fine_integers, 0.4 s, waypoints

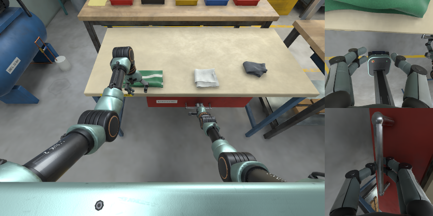R 642 -238 677, 78 0 -62, 62 0 78, 0, tips 0 -4 142, 12 4 144, -12 4 144. L 625 130 877, -2 -13 -99, 0 -99 13, 54, tips 0 36 145, 12 -35 146, -12 -35 147. Base. Head 0 58. Camera 127 -1 1508, 52 0 -85, 0 -100 0
64155,-23794,67713,16851,16836,8085,0,0,-423,14247,1152,367,14364,-1151,357,14368,62549,12988,87676,30072,27,-304,5403,0,3605,14537,1152,-3524,14616,-1152,-3491,14651,0,0,0,10,10129

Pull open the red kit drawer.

48501,-23749,68299,17235,17213,7683,0,0,1695,12876,1151,-987,13590,-1151,-998,13593,62465,13007,87732,30066,23,-275,5409,0,3628,14539,1152,-3545,14615,-1152,-3452,14648,-11,3,-1,8,10129
